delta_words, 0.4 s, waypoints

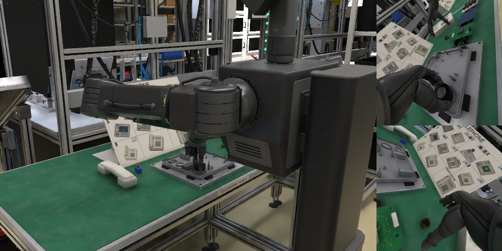R 150 441 1363, 0 100 0, -97 0 24, 81, tips 13 -10 103, 18 89 104, 3 90 105, -11 90 102, -24 88 86. L 37 456 1072, 0 100 0, 10 0 -99, 35, tips 13 -12 105, 21 -60 105, 5 -60 106, -8 -36 47, -18 -35 43. Base. Camera 506, 0 29 96, 100 0 0

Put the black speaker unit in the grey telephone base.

R right 0 ccw 1t500500500i500500500m500500500r500500500l500500500 L left 1 down 8 away 1 close 14t501481497i499509498m500509496r500502501l500500500 B500500500
